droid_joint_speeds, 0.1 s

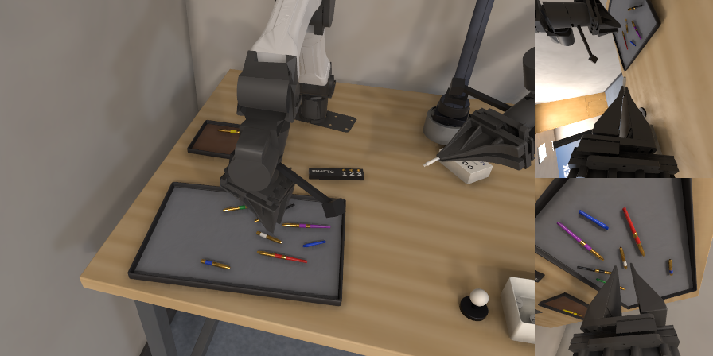R joints 10 34 75 73 100 104, 472 -212 851, -1 -18 -98, 100 -6 1, 21. L joints 51 -24 149 -9 104 91, 293 12 944, 74 -52 -43, -29 33 -90, 3. Camera 958 12 1398, -69 -33 -64, -43 90 0

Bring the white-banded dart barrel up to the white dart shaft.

[0.00, 0.00, 0.02, -0.08, 0.00, 0.00, 0.71, 0.00, 0.00, 0.00, 0.00, 0.00, 0.00, 1.00]
